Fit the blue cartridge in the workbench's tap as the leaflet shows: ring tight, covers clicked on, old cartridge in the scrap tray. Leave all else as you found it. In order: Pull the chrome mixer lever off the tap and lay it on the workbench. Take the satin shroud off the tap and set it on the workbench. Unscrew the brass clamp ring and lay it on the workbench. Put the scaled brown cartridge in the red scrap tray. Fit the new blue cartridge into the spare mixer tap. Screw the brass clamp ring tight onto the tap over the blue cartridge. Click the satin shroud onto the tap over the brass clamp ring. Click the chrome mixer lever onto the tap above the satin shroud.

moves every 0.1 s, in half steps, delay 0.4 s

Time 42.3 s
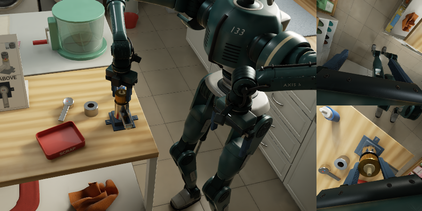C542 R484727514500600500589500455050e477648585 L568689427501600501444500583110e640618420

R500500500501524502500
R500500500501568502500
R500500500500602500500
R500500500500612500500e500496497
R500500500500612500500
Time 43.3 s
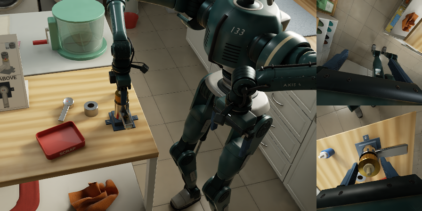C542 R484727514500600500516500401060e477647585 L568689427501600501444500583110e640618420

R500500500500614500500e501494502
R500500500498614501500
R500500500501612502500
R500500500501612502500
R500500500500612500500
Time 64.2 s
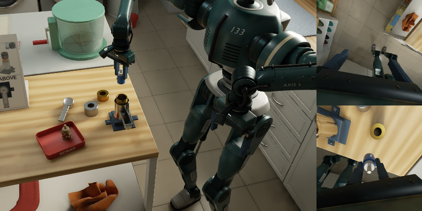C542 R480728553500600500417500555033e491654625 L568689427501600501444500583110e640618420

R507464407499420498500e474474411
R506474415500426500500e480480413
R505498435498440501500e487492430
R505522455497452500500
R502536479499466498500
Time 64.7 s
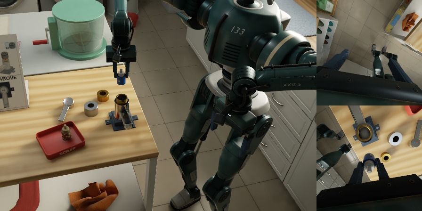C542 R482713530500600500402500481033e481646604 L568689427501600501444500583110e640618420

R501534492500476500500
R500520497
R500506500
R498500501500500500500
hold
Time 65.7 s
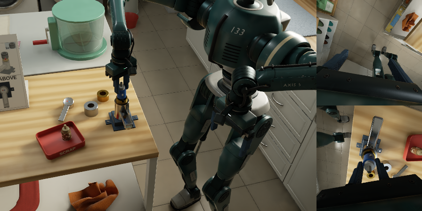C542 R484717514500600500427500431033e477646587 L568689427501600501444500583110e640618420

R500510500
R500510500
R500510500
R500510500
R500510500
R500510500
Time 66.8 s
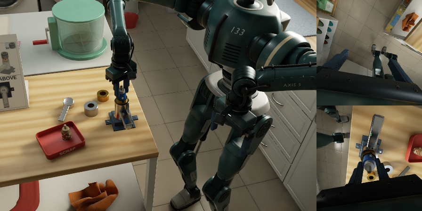C542 R484722514500600500427500432033e477649587 L568689427501600501444500583110e640618420

R500510500
R500510500
R500510500
R500514500
R500500500
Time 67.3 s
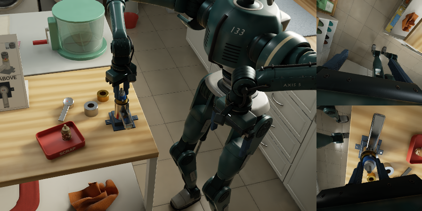C542 R484724514500600500427500432033e477650586 L568689427501600501444500583110e640618420

hold
hold
hold
hold
hold
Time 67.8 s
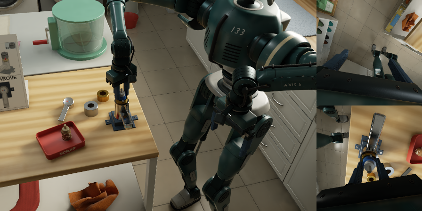C542 R484725514500600500427500432033e477650586 L568689427501600501444500583110e640618420

R500500500500500500512
hold
hold
hold
hold
hold
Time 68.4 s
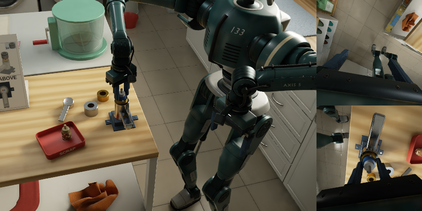C542 R484725514500600500427500432041e477650586 L568689427501600501444500583110e640618420

R500472500500494500526
R500444503500488500500
R493440510500484500500
R483460524500484500500
R468490545500480500500
R453518565500472500500
R445538581500468500500
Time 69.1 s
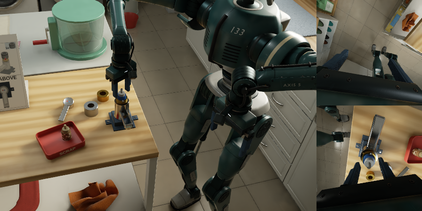C542 R484719514500600500430500429054e477648587 L567689427501600501444500583110e640618420

R440548589499466498500e523522577
R440558589500464500500e524524569
R445570581500462500500e520524549
R458588562502462499500
R470594544500466500500
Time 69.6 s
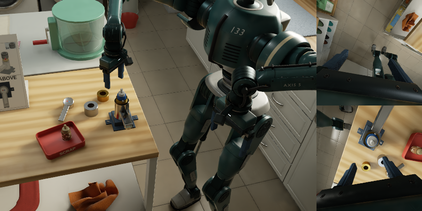C542 R474718528500600500447500415071e480649602 L568689427501600501444500583110e640618420

R486582525500472500500
R493560510501480502500
R498530501500490503500
hold
R500500500500500500500
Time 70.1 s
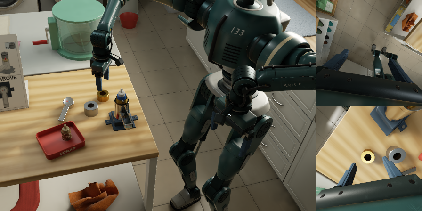C542 R462738546501600500477500403071e484656613 L568689427501600501444500583110e641619420

hold
hold
R502520499
R502540499
R503542500
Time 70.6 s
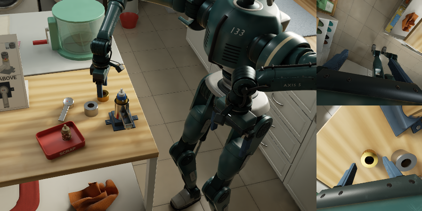C542 R461746548500600500487500401071e483659612 L568689427501600501444500583110e640618420

R502532499
R500522500
R500516500
hold
hold
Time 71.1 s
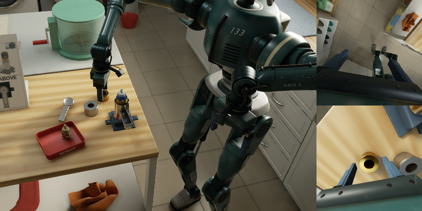C542 R461752547500600500486500401071e483662610 L567689427501600501444500583110e640618420

hold
R500500500500500500466
hold
hold
hold
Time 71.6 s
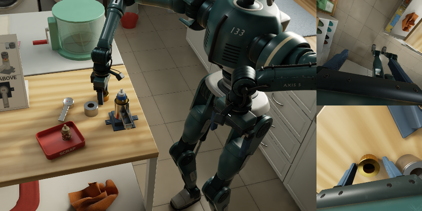C542 R461756547500600500486500401071e482663608 L568689427501600501444500583110e640618420

hold
hold
hold
hold
R502464499500490500500
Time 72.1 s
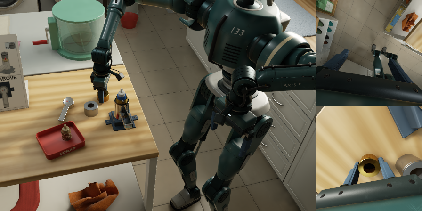C542 R461756547500600500486500401050e482663608 L568689427501600501444500583110e640618420

R504428495500478500500e507468520
R511398480500466500500e504458517
R521392468500456500500e501460502
R531390454500450500500
R537396445502450499500
R542404438502452499500
R544404434499450498500
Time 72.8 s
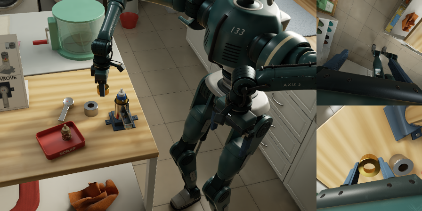C542 R462743546500600500501500400050e483658611 L568689427501600501444500583110e640618420

R544406434499450498500
R544406434500452500500e489454444
R542414438502456499500e492454440
R538428446502460499500e495462447
R527466459500470500500e495482459
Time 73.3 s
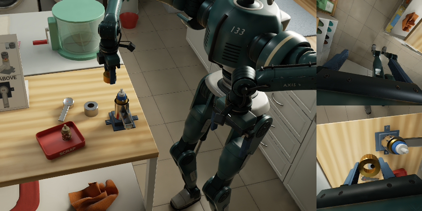C542 R472716531500600500545500411050e481649605 L568689427501600501444500583110e640618420

R519508472500476500500e495500472
R511556485499470498500e493522483
R505592494499462498500e490542490
R502604499499466498500e491546491
R500594500498476501500
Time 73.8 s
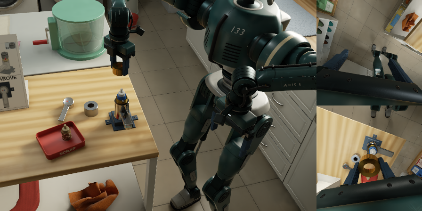C542 R483696517500600500575501434050e479639591 L568689427501600501444500583110e640618420

R500568500498486501500
R501542502
R500520500
R500506500
hold
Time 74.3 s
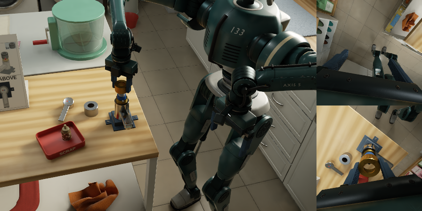C542 R484718514500600500590500457050e477648588 L567689427501600501444500583110e640618420

hold
R500500500
R498502501
R498506501
R500508500
R500510500
R500510500
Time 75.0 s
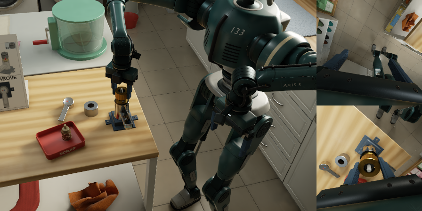C542 R484723514500600500591500459050e477651587 L568689427501600501444500583110e640618420

R501510502
R500508500
R500508500
R500514500
R500500500
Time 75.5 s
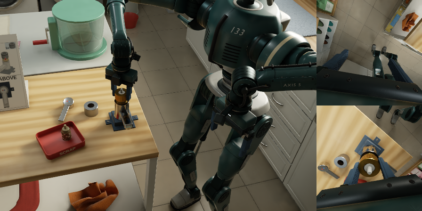C542 R484726514500600500591500459050e477652587 L568689427501600501444500583110e640618420

hold
hold
hold
hold
hold
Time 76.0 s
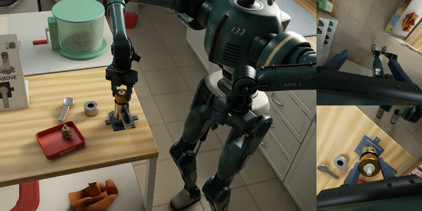C542 R484726514500600500591500459050e476652587 L568689427501600501444500583110e640618420

R500504500500506500500
R500508500500514500500
R500508500500530500500
R500508500500550500500
R500508500500574500500
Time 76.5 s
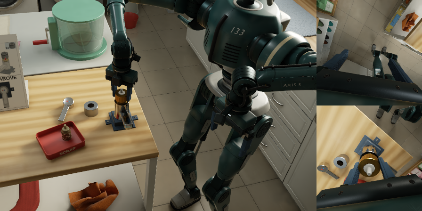C542 R484726514500600500591500459050e476652587 L568689427501600501444500583110e640618420

R500508500500594500500
R500508500500604500500e500502500
R498508501500608500500e500498500
R498506501501608502500e500498500
R498506501501608502500
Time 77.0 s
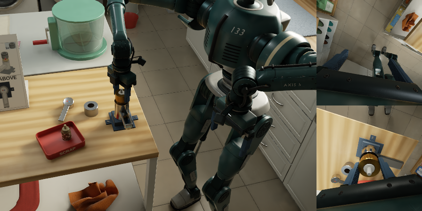C542 R484726514500600500564500423050e476653587 L568689427501600501444500583110e640618420

R498506501502608499500
R500506503502606499500
R500506503503608500500e499498496
R500506503503608500500
R500504503503606500500
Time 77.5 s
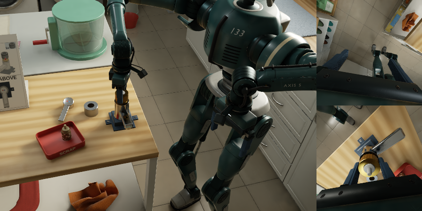C542 R484726514500600499473499404050e477653587 L568689427501600501444500583110e641619420

R500504503502606499500
R500504503502608499500
R500504503502608499500e500498500
R500504503502608499500
R501504502502608499500
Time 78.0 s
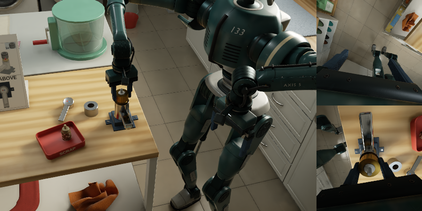C542 R484726514500600499406500467050e476653587 L568689427501600501444500583110e640618420

R501502502502606499500
R501502502502608499500e500500500
R501502502502608499500
R501502502502606499500
R501502502502606499500
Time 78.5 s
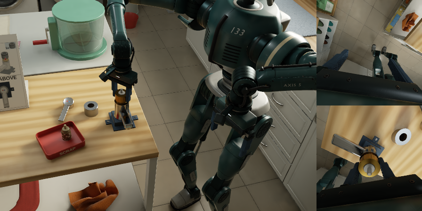C542 R484726514500600499420500559050e476654587 L568689427501600501444500583110e640618420

R501502502502606499500e499498496
R501500502502606499500
R501500502502600499500
R501500502502564499500
hold
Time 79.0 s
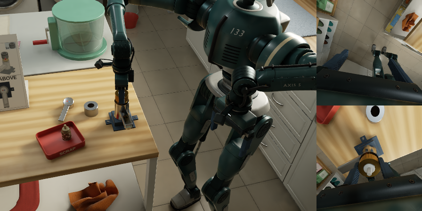C542 R484727514500600500504500600050e476654587 L567689427501600501444500583110e641619421

hold
hold
R501500502502500499510
hold
R500500500500500500500
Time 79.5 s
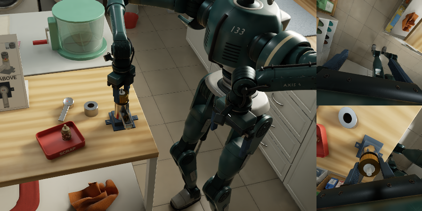C542 R484727514500600500557500582050e476654587 L568689427501600501444500583110e640618420

hold
R499500498500492500500
R499500498500476500500
R500500497500450500500
R502500499500420500500e500494500
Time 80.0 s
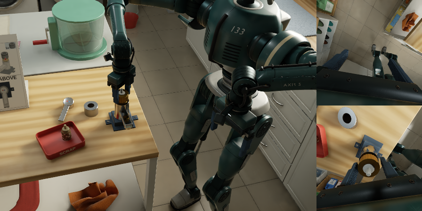C542 R484727515500600500557500582060e476654587 L568689427501600501444500583110e640618420

R500500500499400498500
R500500500499394498500
R500500500500390500500
R500500500500390500500e500494500
R500500500500392500500
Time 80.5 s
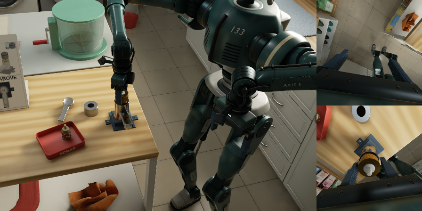C542 R484727514500600500517500599060e476654587 L568689427501600501444500583110e640618420

R500500500500392500500
R500498500500390500500
R500500500500390500500
R500500500499392498500e500494497
R500500500499392498500
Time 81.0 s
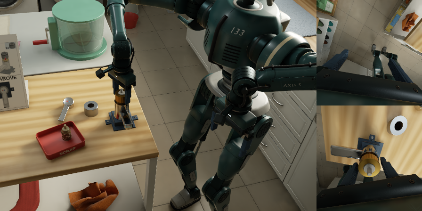C542 R484727514500600500427500568060e476653587 L568689427501600501444500583110e640619420

R500498500500392500500
R500500500500392500500
R500500500500390500500
R500500500500390500500
R500500500500390500500e500494500
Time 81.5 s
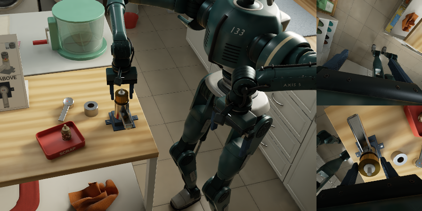C542 R484726514500600500403500476060e476653587 L568689427501600501444500583110e640618420

R500500500500392500500
R500500500502392499500
R500500500502392499500
R500500500499392498500
R500500500499392498500e500494497
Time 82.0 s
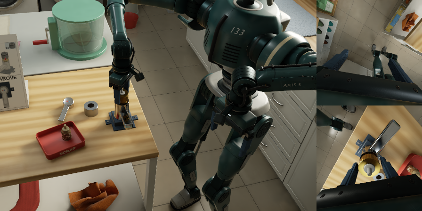C542 R484726514500600500468500405060e476653587 L568689427501600501444500583110e640618420

R500500500500392500500
R500498500500390500500
R500500500500416500500
R500500500500458500500
hold
